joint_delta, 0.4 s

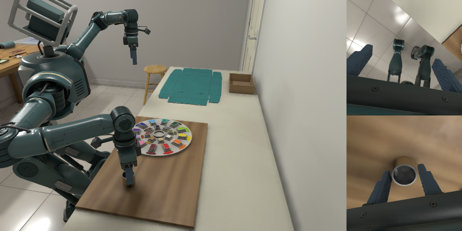R joints 84 103 -79 114 -87 94 5, 295 -500 54, 0 0 -100, -10 100 0, 49. L joints 134 37 -103 101 -54 98 -117, 391 144 251, 0 0 -100, 0 -100 0, 110. Torso joints 256. Base. Camera 290 -1117 607, 21 85 -48, 97 -24 1

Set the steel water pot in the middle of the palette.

R497502496501498492499500 B500500500
